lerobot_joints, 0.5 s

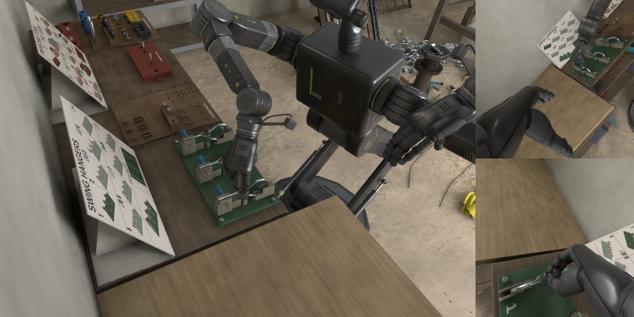R joints 129 14 -113 100 82 -50 64, 518 62 79, 0 0 -100, 87 50 0, 4, tips 14 38 124, 24 57 126, 6 56 125, -10 41 57, -22 41 51. L joints 127 80 -54 108 114 -109 12, 326 367 311, 0 0 -100, -87 49 0, 96, tips 15 12 123, 21 -106 124, 4 -106 125, -13 -107 122, -28 -104 102. Torso joints 171. Base. Camera 999 546 861, -48 -52 -71, -75 67 2
{"right_j1.pos": 129.0, "right_j2.pos": 13.7, "right_j3.pos": -112.7, "right_j4.pos": 99.8, "right_j5.pos": 81.7, "right_j6.pos": -50.1, "right_j7.pos": 64.0, "right_grip.pos": 4, "right_thumb_x.pos": 14.4, "right_thumb_y.pos": 37.5, "right_thumb_z.pos": 123.6, "right_index_x.pos": 23.7, "right_index_y.pos": 56.6, "right_index_z.pos": 125.6, "right_middle_x.pos": 5.5, "right_middle_y.pos": 56.4, "right_middle_z.pos": 124.8, "right_ring_x.pos": -10.2, "right_ring_y.pos": 41.4, "right_ring_z.pos": 57.0, "right_little_x.pos": -21.6, "right_little_y.pos": 41.0, "right_little_z.pos": 51.5, "left_j1.pos": 126.7, "left_j2.pos": 80.3, "left_j3.pos": -54.0, "left_j4.pos": 108.3, "left_j5.pos": 114.4, "left_j6.pos": -108.8, "left_j7.pos": 11.9, "left_grip.pos": 100, "left_thumb_x.pos": 15.1, "left_thumb_y.pos": 12.0, "left_thumb_z.pos": 123.1, "left_index_x.pos": 21.1, "left_index_y.pos": -105.7, "left_index_z.pos": 124.2, "left_middle_x.pos": 4.0, "left_middle_y.pos": -106.2, "left_middle_z.pos": 125.3, "left_ring_x.pos": -12.5, "left_ring_y.pos": -106.9, "left_ring_z.pos": 121.5, "left_little_x.pos": -28.1, "left_little_y.pos": -104.4, "left_little_z.pos": 102.2, "t1.pos": 171.3, "forward.pos": 0.0, "left.pos": 0.0, "turn_left.pos": 0.0}

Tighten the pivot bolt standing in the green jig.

{"right_j1.pos": 128.9, "right_j2.pos": -3.6, "right_j3.pos": -111.4, "right_j4.pos": 86.9, "right_j5.pos": 86.7, "right_j6.pos": -85.4, "right_j7.pos": 116.0, "right_grip.pos": 0, "right_thumb_x.pos": 16.6, "right_thumb_y.pos": 49.5, "right_thumb_z.pos": 119.5, "right_index_x.pos": 22.1, "right_index_y.pos": 49.5, "right_index_z.pos": 123.1, "right_middle_x.pos": 5.5, "right_middle_y.pos": 51.1, "right_middle_z.pos": 122.6, "right_ring_x.pos": -10.5, "right_ring_y.pos": 41.6, "right_ring_z.pos": 56.9, "right_little_x.pos": -21.5, "right_little_y.pos": 41.9, "right_little_z.pos": 50.6, "left_j1.pos": 126.8, "left_j2.pos": 80.1, "left_j3.pos": -53.9, "left_j4.pos": 108.3, "left_j5.pos": 114.3, "left_j6.pos": -108.8, "left_j7.pos": 12.0, "left_grip.pos": 100, "left_thumb_x.pos": 15.1, "left_thumb_y.pos": 12.0, "left_thumb_z.pos": 123.1, "left_index_x.pos": 21.1, "left_index_y.pos": -105.7, "left_index_z.pos": 124.2, "left_middle_x.pos": 4.0, "left_middle_y.pos": -106.2, "left_middle_z.pos": 125.3, "left_ring_x.pos": -12.5, "left_ring_y.pos": -106.9, "left_ring_z.pos": 121.5, "left_little_x.pos": -28.1, "left_little_y.pos": -104.4, "left_little_z.pos": 102.2, "t1.pos": 171.2, "forward.pos": 0.0, "left.pos": -0.1, "turn_left.pos": 0.0}
